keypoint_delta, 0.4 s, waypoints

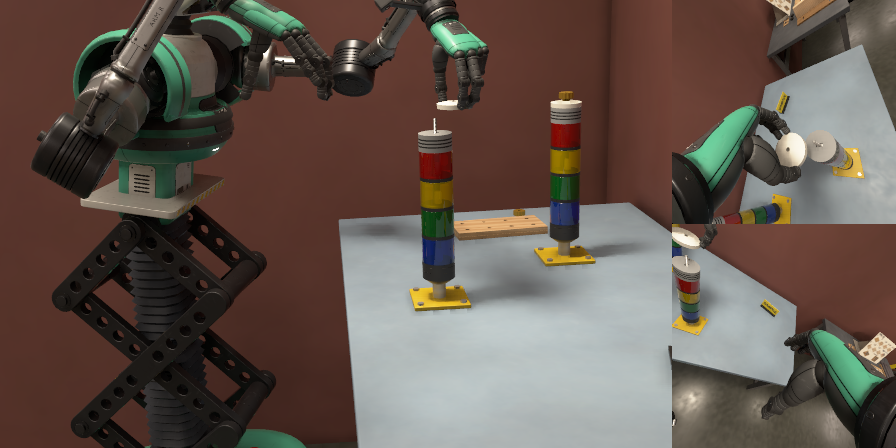R -80 154 1267, 0 100 0, 97 0 -22, 96, tips 15 -12 123, 21 106 124, 4 106 125, -13 107 122, -28 104 102. L 194 219 1542, 0 100 -1, -47 0 89, 52, tips 15 -8 124, 24 -75 125, 6 -75 125, -10 -42 56, -22 -42 51. Base. Camera 580, -1 27 96, 100 6 0

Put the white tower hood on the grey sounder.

R500500500t500500500i500500500r500500500 L466510483507500487493500513t500487500i499507499m500506499r499500501l501501501
